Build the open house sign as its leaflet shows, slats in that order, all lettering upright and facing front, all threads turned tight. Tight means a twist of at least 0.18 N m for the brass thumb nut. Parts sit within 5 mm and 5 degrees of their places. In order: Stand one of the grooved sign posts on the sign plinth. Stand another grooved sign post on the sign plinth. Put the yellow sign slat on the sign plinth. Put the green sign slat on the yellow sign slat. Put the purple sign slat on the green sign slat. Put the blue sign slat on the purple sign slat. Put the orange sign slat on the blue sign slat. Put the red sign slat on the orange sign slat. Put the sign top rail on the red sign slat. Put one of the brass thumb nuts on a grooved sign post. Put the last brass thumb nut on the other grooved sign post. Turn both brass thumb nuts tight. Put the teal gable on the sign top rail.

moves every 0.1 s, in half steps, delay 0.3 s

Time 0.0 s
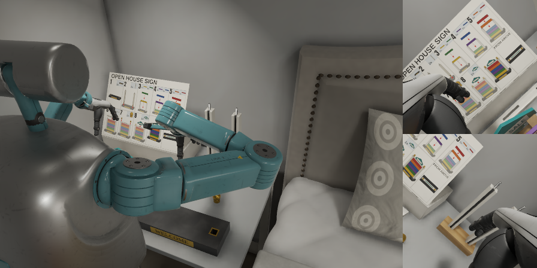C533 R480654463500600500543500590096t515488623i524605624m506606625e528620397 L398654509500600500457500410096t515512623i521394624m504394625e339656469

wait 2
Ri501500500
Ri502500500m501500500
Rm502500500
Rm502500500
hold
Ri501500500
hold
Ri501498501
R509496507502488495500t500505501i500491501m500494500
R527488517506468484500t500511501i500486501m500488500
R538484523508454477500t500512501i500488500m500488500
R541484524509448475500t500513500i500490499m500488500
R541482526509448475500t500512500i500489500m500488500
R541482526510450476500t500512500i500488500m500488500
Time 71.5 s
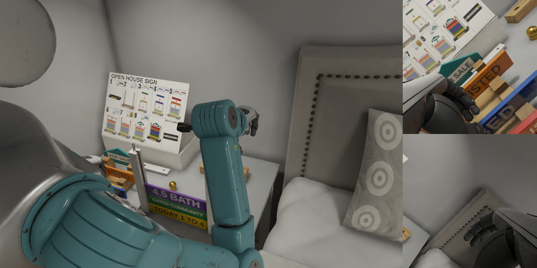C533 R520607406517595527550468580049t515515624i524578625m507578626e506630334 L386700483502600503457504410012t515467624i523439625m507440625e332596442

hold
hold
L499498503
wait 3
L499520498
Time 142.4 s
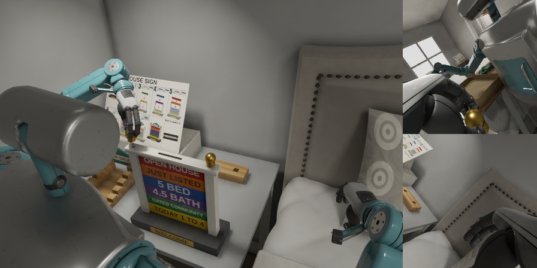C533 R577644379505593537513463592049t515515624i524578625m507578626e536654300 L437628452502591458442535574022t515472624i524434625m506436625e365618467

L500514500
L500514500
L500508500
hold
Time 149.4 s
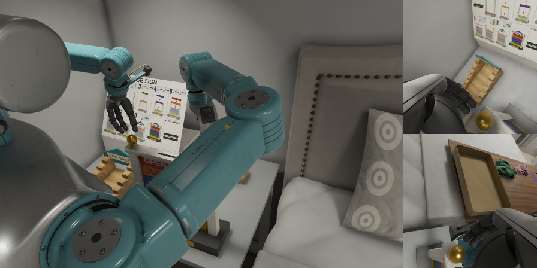C533 R499623423492594534523534409044t515518624i524576625m507576625e518568364 L437623452528594480576466444044t515482624i524424625m506424625e372565459

R500542500t500504500i500498500m500498500 L500540500t500496500i500504500m500504500
R500522500t500509499i500495499m499495499 L500524500t500497500i500504500m500504500
Rt500504500i500495500m500495500 Lt499503501i500503501m500504501
R500500500t500503500i500495500m500495500 Li500504500m500504500
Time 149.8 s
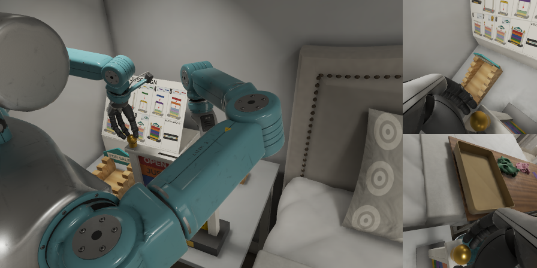C533 R499630423492594533522534409039t515520624i524574625m507574625e518571365 L437630452528594480576466444037t515478624i524426625m506426625e373567460

Rt500497500m500496500 Lt500502500i500505500m500505500
Ri500495500m500495500 Li500506500m500505500
Ri500495500m499500500 Li500505500m500505500
Ri500495500m500501500 Li500505500m500505500
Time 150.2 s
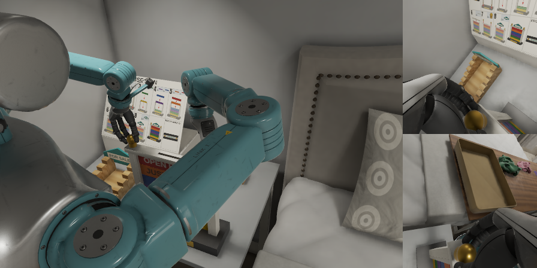C533 R499633423492594534522534409029t515525624i524568625m507568625e519572365 L437633452528594480576466444032t515478625i524432625m506432625e373569460

Ri500495500 Li500506500m500505500
Rt500505499i500498499m500496499 Li500501500m500502500
Rt501510498i499496498m500494498 Lt500492499i499503499m500502499
Rt500508499i499497499m500495499 Lt501484497i499505497m500505497
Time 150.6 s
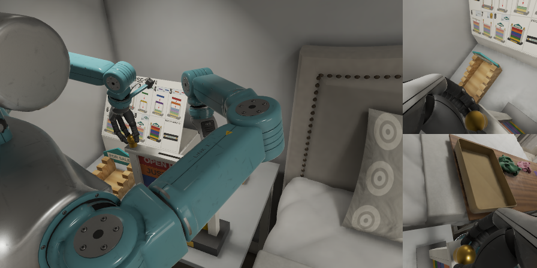C533 R499633423492594533522534409028t515522624i524564626m506567625e519572365 L437633452528594480576466444027t515479624i524437626m506437625e373569460

R500500500500508500500t501508499i499496499m500496499 L500500500500508500500t501480495i499508497m500507496
R497500499501550502500t501509499i499495499m500495499 L503500503500548500500i499509497m499508496
R494500500501594502500t501511498i499494498m500494498e499504503 L506500504500592500500t501482496i498510497m499510496
R492500501500614500500 L506500504500614500500
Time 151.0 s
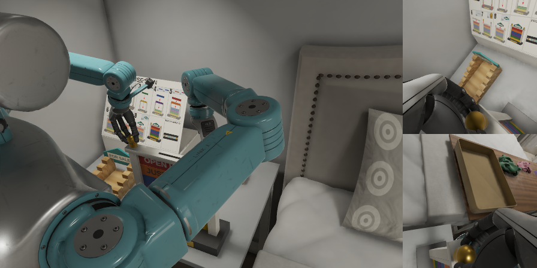C533 R499633423493594534520534408025t515525624i524563625m506565625e519572365 L437633452527594479574466443024t515477624i524438625m507438625e373569460

R493500503500618500500t501512497 L505500502500618500500e465502500
R495500504500620500500t501511498 L506500500500620500500
R495500504500620500500t502513497i499494498m500493497e517502484 L508500499500620500500e464500498
R496500506501620502500t502514497i499493498m500492497 L506500498500620500500e468504496
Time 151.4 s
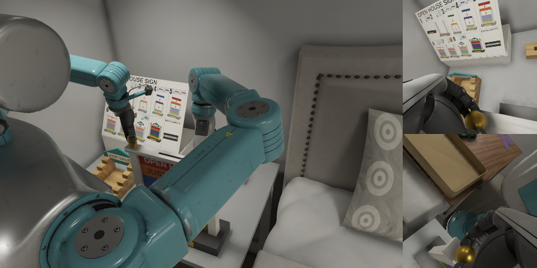C533 R498633423518594530452535420024t515525624i524563625m506565625e519574364 L437633453506594466516466407023t515476624i524438625m506438625e367570460

R499500507501620502500t502516496i499492498m499491497 L505500496498620501500
R500500506500620500500i499493498e523488473 L505500496498620501500
R502500506500620500500 L504500494500620500500
R502500506501620502500t503516496e521474472 L502500495500620500500e497504499
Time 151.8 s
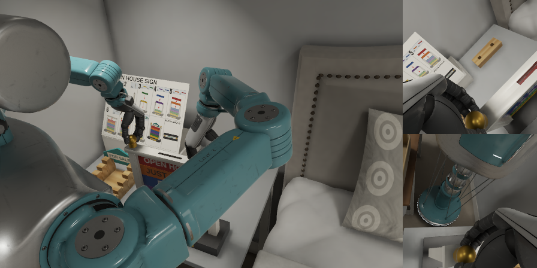C533 R498633423534594506407534486024t515525624i524562625m507565625e523573361 L438633452477594474439466428023t515476624i524438625m506438625e361571459

R505500507501620502500 L500500494498620501500
R506500504501618502500e508460477 L500500494498620501500e503504503
R506500504500620500500 L497502493500620500500
R507500501500620500500 L495502493500620500500
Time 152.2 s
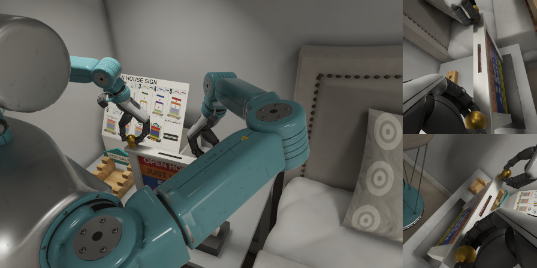C533 R498633424526594478429534562023t515525624i524562625m506565625e527568355 L438633452465594501406465500023t516476624i524438625m506438625e360572459

R508500499500620500500e489454494 L494502496501620502500
R508500499500620500500e479452502 L495502498501620502500e536508504
R508500499500620500500e474458511 L493500499501620502500
R507500497500620500500e472466516 L492500501501622502500
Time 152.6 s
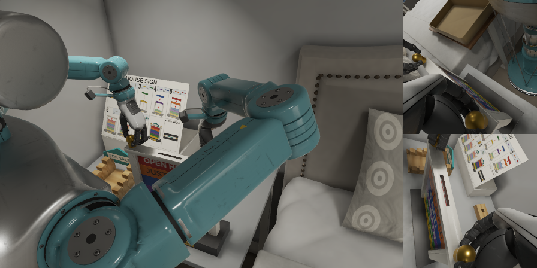C533 R498633424503594466491534594023t516526624i524563625m506565625e527562353 L437633451476594524432466565023t516476624i524438625m506438625e364574460

R507500495500620500500 L492502501501622502500
R504500494500620500500e484504520 L493502503501620502500t499482495
R504500494500620500500e493524520 L493500505500618500500
R502500495500620500500t500515496m500491496 L495500504500620500500
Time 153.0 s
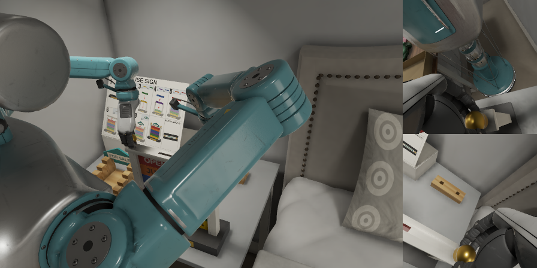C533 R499633424476594476566534567023t516526624i524563625m506565625e522553355 L437633452503594534507466594023t516476624i524438625m506438625e371575461

R500500494500620500500 L496500506501620502500e513490499
R497500493500620500500 L497500508501620502500
R495500493500612500500t501512497i499495498m500493497e475502524 L499500507500612500500t500486497i499507498m500507497
R497500497498572501500t501504499i500498499m500497499 L501500502500570500500t500495499i500502499m500503499
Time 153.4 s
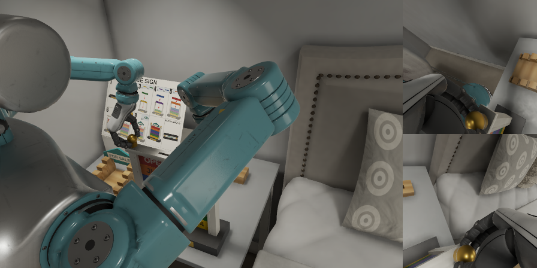C533 R499633423466594503594534493023t515526624i524563625m506565625e519555359 L437633452528594520576466555023t515476624i524439625m506438625e375576461

Rt501499500i500501500m500501500 L501500502502526499500t500501500i500499500m500499500
R500500500500504500500t501499500i500501500m500501500 Lt500502500i500499500
Rt500498500i500502500m500502500 L500500500500500500500t500502500i500498500m500498500
Rt500498500i500502500m500503500 Lt500502500i500498500m500497500
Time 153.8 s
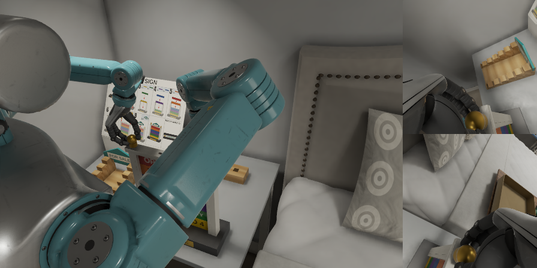C533 R499633423474594523570534437025t515525624i524563625m506566625e514556364 L437633452534594499594466498025t515477624i524437625m506438625e376575461

Rt500494500i500507500m500507500 Lt500505500i500493500m500492500
Rt500496500i500508500m500506500 Lt500504500i500491500m500491500
Rt500498500 Lt500501500
Rm500501500 Lt501498500m501497500
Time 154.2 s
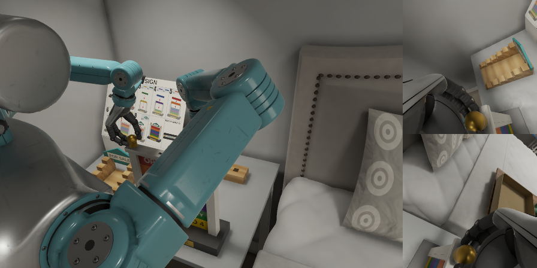C533 R499633423475594523570534437029t515523624i524566625m506569625e514556364 L437633452534594499594466498029t515479624i524435625m506435626e376575461

R501500502500492500500 L499500498500492500500
R502500504500452500500 L500502496500452500500e500496500
R502500506500408500500 L502502495500408500500t500499500
R502500506500386500500e523496477 L504500494502386499500
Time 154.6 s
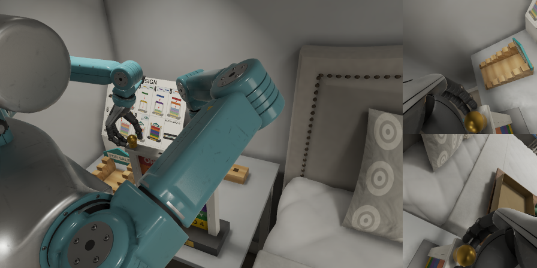C533 R499633423474594522572534439039t515520624i524573625m506574625e514556363 L437633452534594500594466500039t515481624i524427625m506427626e376575461

R500500506500382500500 L506500493500380500500
R500500506500380500500 L504500494500380500500
R499500507500380500500e530510472 L505500496500380500500e478498500
R496500506501380502500 L506498500499380498500
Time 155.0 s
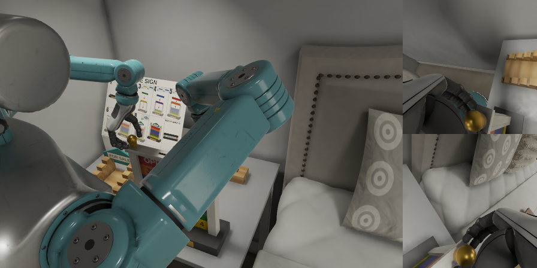C533 R499633423466594499594534504039t515520624i524573625m506574625e519555359 L437633452525594524569466564038t515480624i524427625m507427626e376576461

R495500504501380502500e527518476 L506498500499382498500
R494500502500382500500 L506500500500382500500
R494500502502382499500 L507500501500380500500e466492497
R494500502502380499500 L506500504500380500500
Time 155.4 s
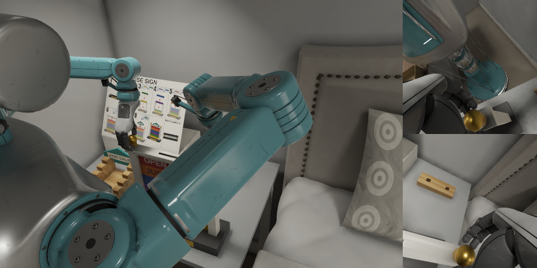C533 R499633424476594475565535568039t515520624i524573625m506574625e523558355 L437633452502594534505465594038t515480624i524427625m507427626e372575461

R494500500500380500500 L504500505500382500500
R493500499500380500500e503536507 L502500506499382498500
R494500496500380500500 L501500508501380497500
R496500495500380500500 L501500508500380500500e481482495
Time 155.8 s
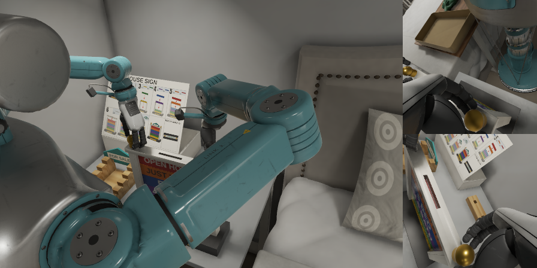C533 R498633424507594467480534592039t515520624i524573625m506574625e528566352 L438633452472594521425465556038t515480624i524427625m507427626e364574460

R495502493500380500500 L500500506500380500500
R497500493500380500500 L499498507499380498500
R499502492501380497500e478516531 L496500506499380498500
R500500494501380497500e476506530 L496500506500380500500e513490501
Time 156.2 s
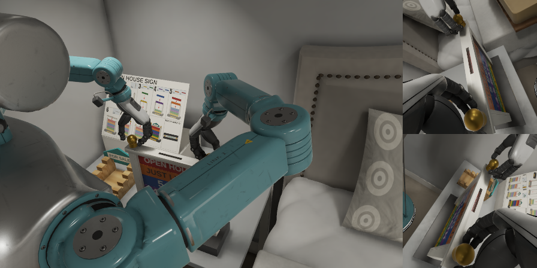C533 R498633424528594481422534553039t515520624i524573625m506574625e527571355 L438633452465594496407465489038t515480624i524427625m507427626e360573459

R502500495499380498500 L494500502500380500500
R504498494500380500500e476498525 L494498502502380499500
R505500496500380500500 L494500500502380499500
R505500496500380500500 L494500500500380500500e540494503
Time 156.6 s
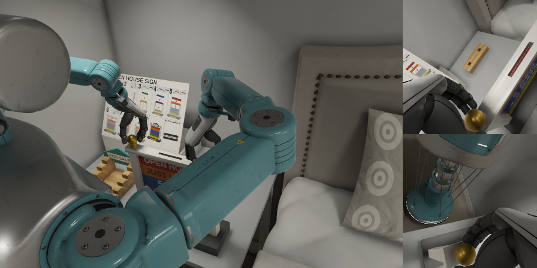C533 R498633423533594510410534474039t515520624i524573625m506574625e523575360 L437633453481594471448465422038t515480624i524427625m507427626e361571459

R506502498499380498500 L495502498500380500500
R508500499501380497500e495490504 L495500498500380500500e539496501
R506498500502388499500e500484500 L494500496501388502500
R504498500500430500500 L497500497501428502500
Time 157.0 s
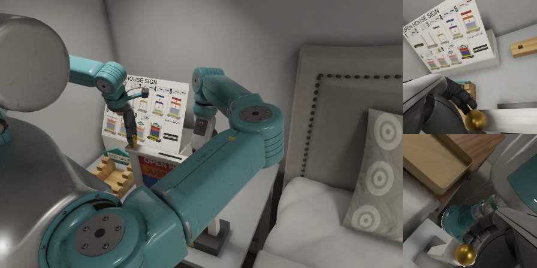C533 R498633423513594532462534414039t515520624i524573625m506574625e519575364 L437633452510594467527466410038t515480624i524427625m507427626e367569460

R502500499500474500500
L500500500500496500500
hold
hold
